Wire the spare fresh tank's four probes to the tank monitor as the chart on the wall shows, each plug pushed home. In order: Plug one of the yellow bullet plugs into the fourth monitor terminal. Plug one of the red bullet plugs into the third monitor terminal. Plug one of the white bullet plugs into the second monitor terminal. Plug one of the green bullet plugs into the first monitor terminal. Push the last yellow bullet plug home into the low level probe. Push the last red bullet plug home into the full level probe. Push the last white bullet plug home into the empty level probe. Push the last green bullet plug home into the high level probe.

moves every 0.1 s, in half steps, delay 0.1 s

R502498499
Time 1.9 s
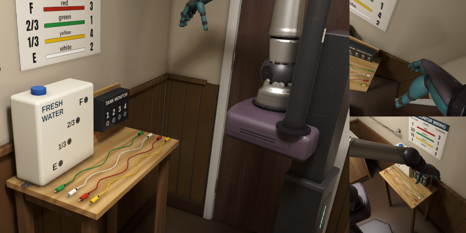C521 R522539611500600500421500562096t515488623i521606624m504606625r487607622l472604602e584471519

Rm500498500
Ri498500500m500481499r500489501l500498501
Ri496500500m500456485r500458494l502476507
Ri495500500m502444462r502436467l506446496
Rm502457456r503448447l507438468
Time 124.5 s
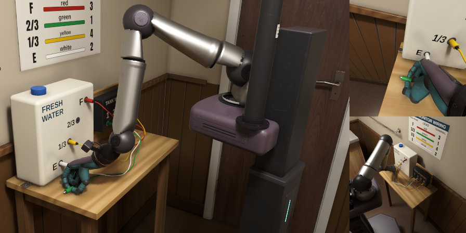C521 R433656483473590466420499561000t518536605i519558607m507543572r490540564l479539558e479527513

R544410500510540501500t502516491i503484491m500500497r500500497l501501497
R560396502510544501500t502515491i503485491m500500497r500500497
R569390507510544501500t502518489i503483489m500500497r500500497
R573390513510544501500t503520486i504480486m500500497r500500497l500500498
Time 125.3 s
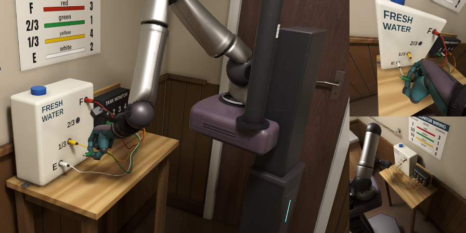C521 R451623487462592494459489591000t518537606i519558608m507543565r491540558l479540552e497500505

R537432546511546499500t504525481m500501498r499501499
R522446554510546501500
R510458559512546501500m500501499r499501499l500501500
R495476563512546501500
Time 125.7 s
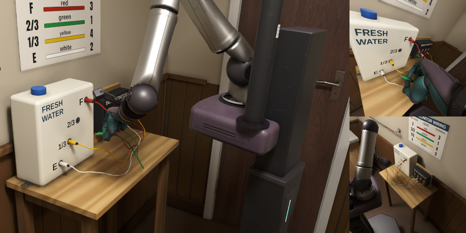C521 R457611496462592510484483597000t518537605i518558607m507545563r490541557l479541551e502495507

R482488563512544501500t502522484i505477483r500501499l500501499
R471502565510544501500t502518488i505480487m500501498r500501498l500501499
R463510564512546501500t501514491i503484490l500501498
R456518558512546501500t501511494i503487493r500501499
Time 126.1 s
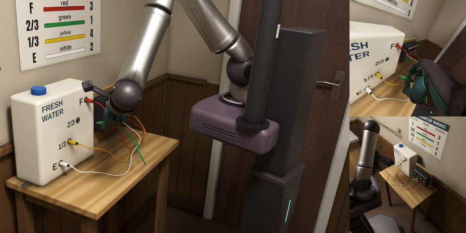C521 R453610507466591525510477597000t518537606i518558607m507546561r490542555l478542550e497499508

R454522551512544501500m500500501r500501500l500499500
R459524542510540501500
R466520532508536500500
R480512519506524500500
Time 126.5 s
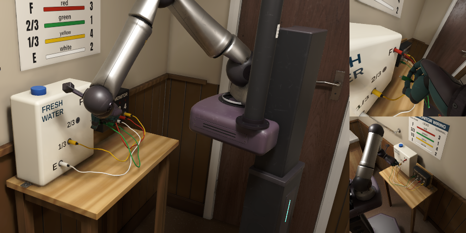C521 R446614516475588539535471589001t518536606i518557608m507546562r490543555l478542550e489509508

R491504508504512501500
hold
hold
hold
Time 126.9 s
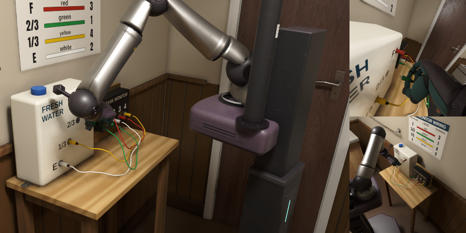C521 R444615518478588543542469585001t518536606i518557608m507546562r490543555l478542550e488511508

hold
hold
hold
R490500507498500499500
R478504512499500498500
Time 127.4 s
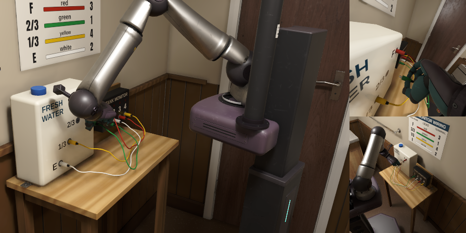C521 R444615518478587543542469585001t518536606i519557608m507546562r490543555l478542550e488511508

R466506517497500497500
R466506517497500497500
R471504515
R478500512
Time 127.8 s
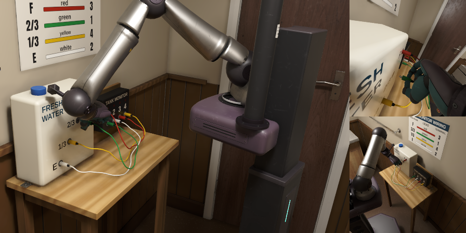C521 R438616520479589541541470586001t518536606i519557608m507546562r490543555l478542550e486514510

R481498509
R483498510
R488498507
hold
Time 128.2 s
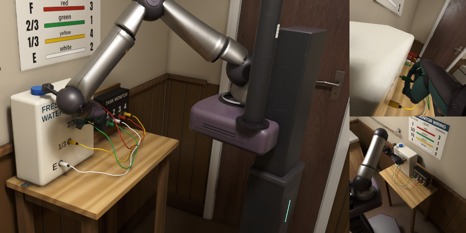C521 R434616522480589541541470586001t518536606i519557608m507546562r490543555l478542550e485515510

Rt502515491i503485490m500499501r500500501l501500501
Rt502518489i504483488
Rt503520487i504480486
Rt504523485i505478484
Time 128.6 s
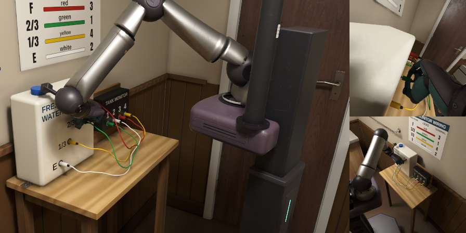C521 R434616522479589541541470586000t517536606i519557607m507545563r490543556l478542551e485515510

Rt505525482i506476481
Rt505526481i506475480
hold
hold
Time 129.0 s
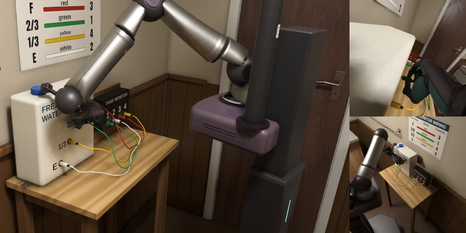C521 R434616522479589541541470586000t517537605i518558607m507545563r490543556l478542551e485516510

hold
R493498504
R486500506
R481500507
R479500507
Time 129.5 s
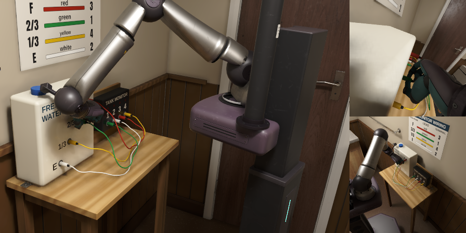C521 R433616522480589541541470586000t517537605i518558607m507545563r490543556l478542551e484516510

R484498506
hold
hold
hold
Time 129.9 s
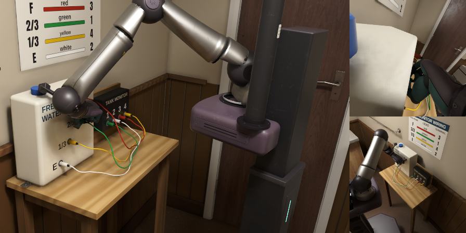C521 R432616522480589541541469586000t515538605i518558607m507545563r490543556l478542551e484517510

R493500502500500500500t503514492i503485492
R499498502t501500500i500499500
R500498500t500498500i500502500
R500494500t500496500i499503500
R508488494t501494500i500504499m500499503r500499502l500499501
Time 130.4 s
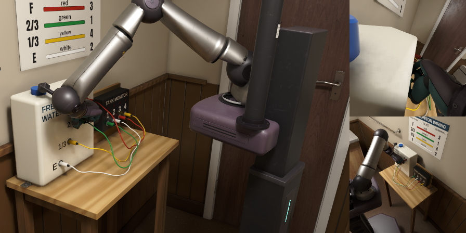C521 R432616522480589542541469586003t515535605i518561608m507545563r490543556l478542551e484517510

R518480487t502494501i500504499m500499507r500500504l500498505
R533474478i500503500m500498507r500499504l500499504
R546472471m500499507l501498504
R559476467i500500501m500500505r500497504l501499504
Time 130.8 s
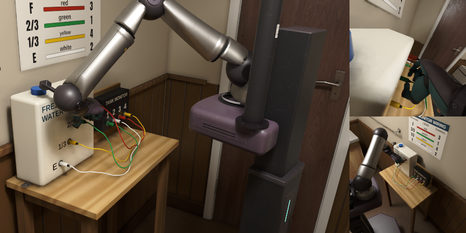C521 R435613520480589541541469586009t517530606i518565607m507543570r490542560l478540555e486514510

R568482465r500498504l501499504e522468481
R555490476i500499500r500499504
Rr500500502
Rr500500502l500500501
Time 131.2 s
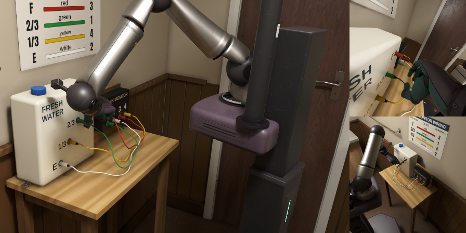C521 R445610515479589541541469586009t517530606i518564608m507543574r490540565l479539559e490508508

hold
hold
R524484490t499489501i498512499
R545468482t497483509i497520509
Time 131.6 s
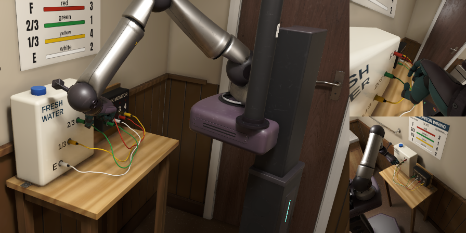C521 R445610515480589541541469586010t517529606i518564608m507543574r490540566l479539560e490508508

R569444470t498483508m500500501
R583430463t498489506
R588422463t500494503i500503501
R583424463
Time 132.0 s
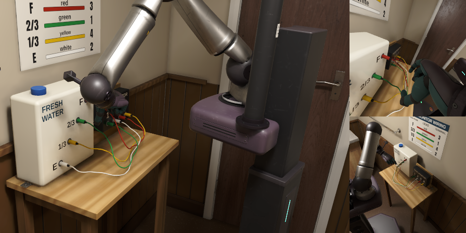C521 R456601510480589541541470586038t515511614i515584617m507543574r490540566l479539560e495501507

R568438472t500499501
R552454479
R530474490
hold
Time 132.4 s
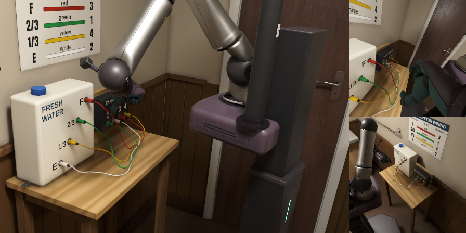C521 R467591505479589541541470586040t515509616i515585616m507543574r490540566l479539560e506491507

hold
hold
hold
hold
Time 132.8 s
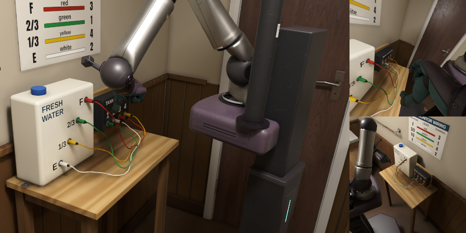C521 R468590505480589541541469586040t515509616i515585616m507543574r490540566l479539560e506491507

hold
hold
hold
hold
